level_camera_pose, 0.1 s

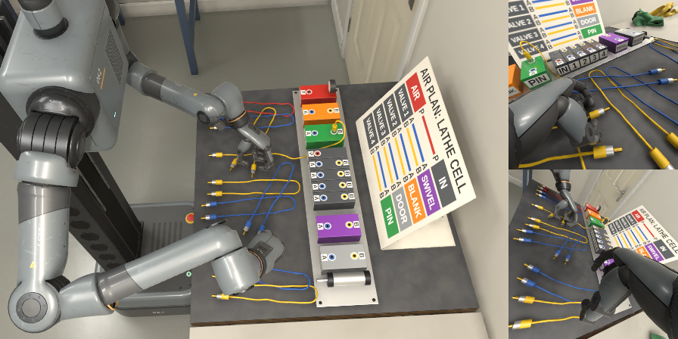R -30 1001 389, -1 100 0, 54 0 84, 39, tips 17 9 116, 27 84 117, 6 44 75, -13 40 67. L -54 1131 727, -16 89 -43, -98 -10 18, 13, tips 18 -26 108, 26 -67 108, 6 -44 75, -13 -40 67. Base. Camera 1137, -4 84 54, 100 5 0
R493750347499600500554500584039t500500500i500500500m500500500r500500500 L487783432484589457402490518013t500500500i500500500m500500500r500500500 B500500500

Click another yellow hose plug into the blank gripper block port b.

L487784432483589457402490518013i500499500m500499499
